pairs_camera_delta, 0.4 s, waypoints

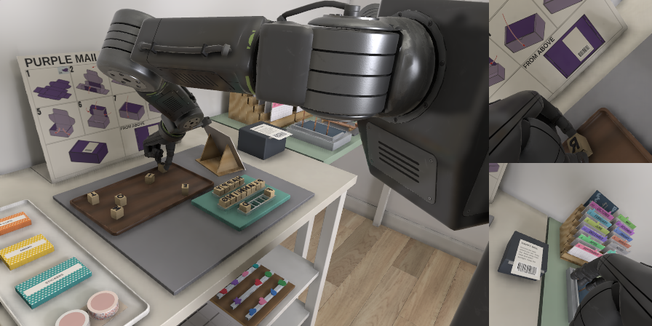R 231 -196 975, -9 90 43, -37 -43 82, 81, tips 13 -10 103, 18 89 104, 3 90 105, -11 90 102, -24 88 86. L -217 3 961, -9 90 43, 76 34 -55, 8, tips 13 -24 104, 14 -52 105, 6 -37 60, -8 -34 54, -18 -33 48. Base. Camera 1275, 9 -90 -43

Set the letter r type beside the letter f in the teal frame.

R: position x=+0 y=+0 z=+0 rotation rx=+0.0 ry=+0.0 rz=+0.0 | L: position x=+18 y=-26 z=-20 grip=-8 thumb thumb_x=+1 thumb_y=-11 thumb_z=-3 index index_x=+1 index_y=+10 index_z=-3 middle middle_x=+0 middle_y=+0 middle_z=-3 ring ring_x=+0 ring_y=+0 ring_z=-3 little little_x=+1 little_y=-1 little_z=-3 | base forward=+0 left=+0 turn_left=+0.0
